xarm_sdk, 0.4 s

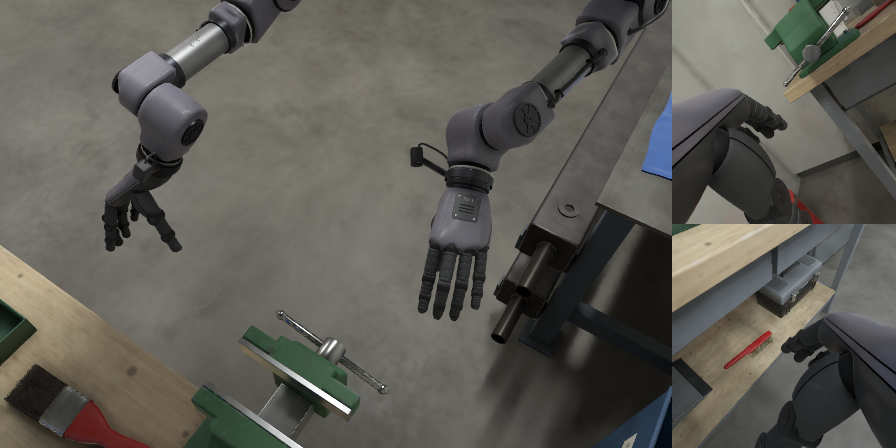R 525 -129 838, 34 38 -86, 34 -90 -27, 96, tips 15 -12 123, 26 105 124, 5 106 125, -16 106 122, -40 102 103. L 357 296 888, 43 18 -88, -84 -27 -47, 96, tips 15 12 123, 26 -104 125, 5 -107 126, -16 -107 122, -40 -102 103. Camera 771 413 1612, -47 -33 -82, -57 82 0
right.set_servo_cartesian([525.2, -129.4, 838.0, -162.7, -25.5, 12.7])
right.set_gripper_position(850)
right.move_thumb(15.0, -12.0, 123.1)
right.move_index(25.9, 105.4, 124.4)
right.move_middle(5.0, 106.3, 125.3)
right.move_ring(-16.1, 106.2, 121.7)
right.move_little(-39.7, 102.0, 103.2)
left.set_servo_cartesian([356.8, 295.6, 888.1, -152.0, 1.8, -71.0])
left.set_gripper_position(850)
left.move_thumb(15.1, 12.0, 123.0)
left.move_index(25.8, -104.0, 124.9)
left.move_middle(5.0, -106.6, 125.6)
left.move_ring(-16.2, -106.9, 122.0)
left.move_little(-39.7, -101.8, 103.2)

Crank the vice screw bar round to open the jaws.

finish()
